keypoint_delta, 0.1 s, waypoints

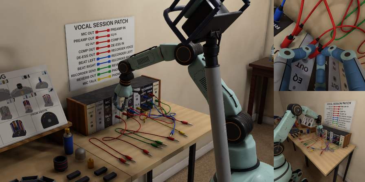R -86 673 1613, -15 98 14, -52 4 -86, 7, tips 0 -17 147, 8 7 144, -4 6 142. Base. Camera 782, 0 33 94, 100 0 0

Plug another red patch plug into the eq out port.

R507504494477489528472492521t500524486i479486483m516487486 B500500500
